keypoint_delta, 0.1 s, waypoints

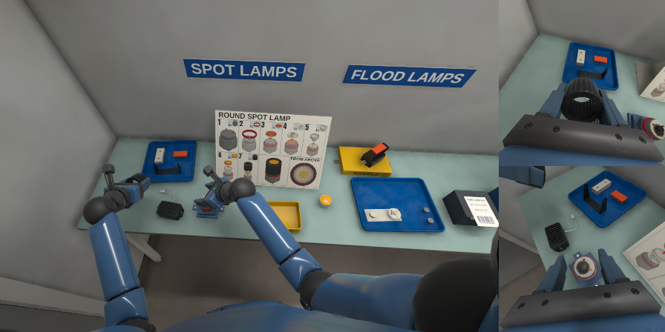R -159 773 411, -62 71 32, 45 0 89, 60. L -384 730 435, -1 64 77, 100 0 1, 58. Base. Camera 887, 0 82 57, 100 0 0

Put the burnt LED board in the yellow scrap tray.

R500502499499499502501499501 L501499500491501499510501500
